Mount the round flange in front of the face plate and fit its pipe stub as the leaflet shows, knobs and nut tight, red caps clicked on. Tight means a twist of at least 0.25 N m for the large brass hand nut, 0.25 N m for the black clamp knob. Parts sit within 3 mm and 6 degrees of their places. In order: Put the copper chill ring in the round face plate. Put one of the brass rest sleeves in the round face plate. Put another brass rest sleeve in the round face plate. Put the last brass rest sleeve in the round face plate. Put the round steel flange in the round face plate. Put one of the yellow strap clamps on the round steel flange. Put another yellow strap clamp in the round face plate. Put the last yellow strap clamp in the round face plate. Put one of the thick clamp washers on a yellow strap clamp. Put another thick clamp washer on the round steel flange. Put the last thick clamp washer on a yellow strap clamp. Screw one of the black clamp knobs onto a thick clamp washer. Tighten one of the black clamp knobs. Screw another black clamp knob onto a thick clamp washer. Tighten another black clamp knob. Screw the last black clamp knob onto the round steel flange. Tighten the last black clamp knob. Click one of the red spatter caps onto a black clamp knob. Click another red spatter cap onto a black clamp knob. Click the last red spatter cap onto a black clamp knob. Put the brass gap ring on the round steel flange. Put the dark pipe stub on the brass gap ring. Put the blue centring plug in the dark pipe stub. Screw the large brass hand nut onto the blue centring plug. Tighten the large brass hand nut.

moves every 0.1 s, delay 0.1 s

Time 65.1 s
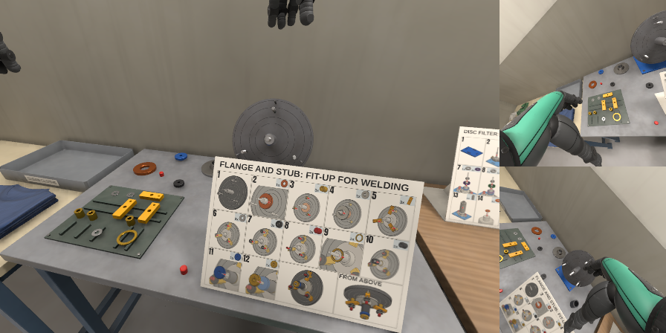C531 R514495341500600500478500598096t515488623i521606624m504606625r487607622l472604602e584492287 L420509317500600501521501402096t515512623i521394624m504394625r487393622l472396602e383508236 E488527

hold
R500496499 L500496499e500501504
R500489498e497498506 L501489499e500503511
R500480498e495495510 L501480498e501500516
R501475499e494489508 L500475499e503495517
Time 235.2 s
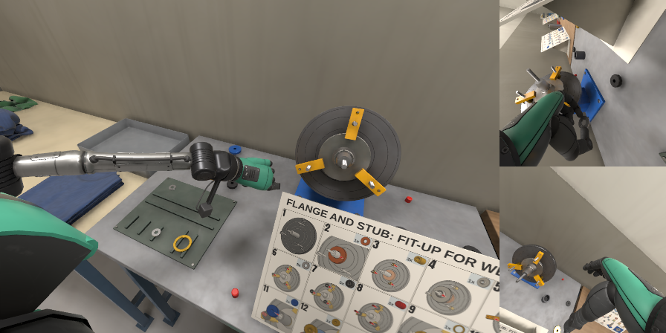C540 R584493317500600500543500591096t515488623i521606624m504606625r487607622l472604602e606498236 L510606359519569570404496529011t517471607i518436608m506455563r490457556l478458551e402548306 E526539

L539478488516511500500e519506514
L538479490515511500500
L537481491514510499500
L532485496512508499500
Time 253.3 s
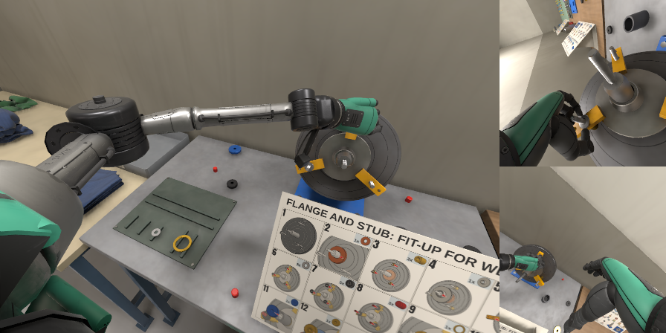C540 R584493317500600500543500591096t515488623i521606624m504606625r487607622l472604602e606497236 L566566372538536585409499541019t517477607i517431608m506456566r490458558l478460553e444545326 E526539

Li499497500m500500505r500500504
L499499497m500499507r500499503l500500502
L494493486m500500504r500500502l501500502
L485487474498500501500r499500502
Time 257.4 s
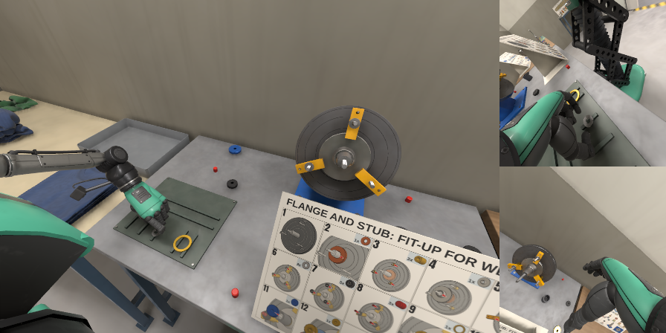C540 R584493317500600500543500591096t515488623i521606624m504606625r487607622l472604602e606497236 L429634341500600501418500557024t517480607i516426608m506456574r490460566l478460559e389540293 E526539

L502504497t500499500i500501500
L503509495500501499500
L503513495
L501512498
L500509500
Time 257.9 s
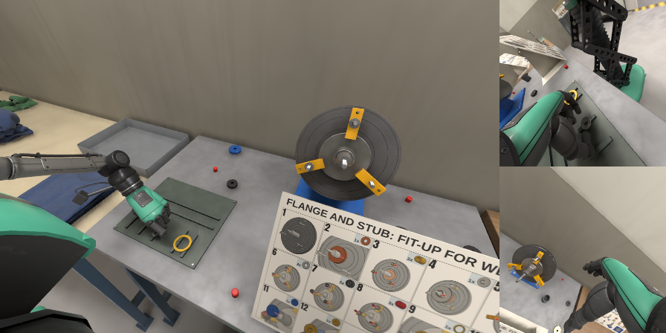C540 R584493317500600500543500591096t515488623i521606624m504606625r487607622l472604602e606497237 L430638339501600501419500558023t517479607i517427608m506456574r490460566l478460559e390541294 E526539

L500505500
hold
hold
hold
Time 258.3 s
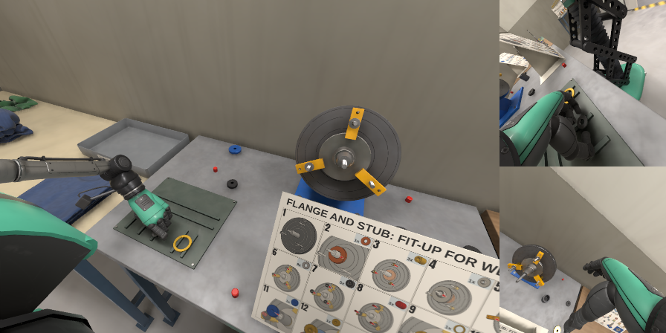C540 R584493317500600500543500591096t515488623i521606624m504606625r487607622l472604602e606497237 L430640339501600501419500558023t517479607i517427608m506456574r490460566l478460559e391542294 E526539

Lt500495500i500505500
hold
Li501505500
Li501505500
Lt501498500i501505500
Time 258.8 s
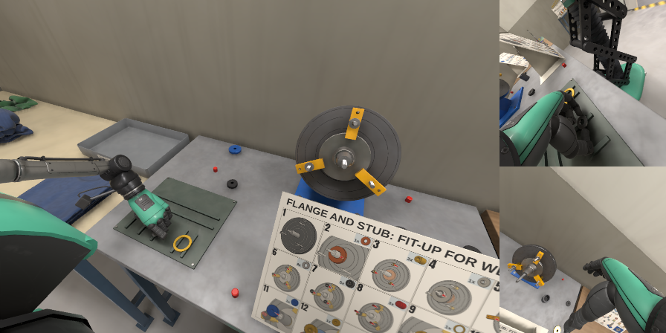C540 R584493317500600500543500591096t515488623i521606624m504606625r487607622l472604602e606497236 L430640339501600501419500558014t517474607i518434608m506456574r490460566l478460559e391542294 E526539

Lt500498500i500505500
Lt500497500i500505500
Lt500500499i500502499
Lt501497498i501503498m500500498r500500499l501500499
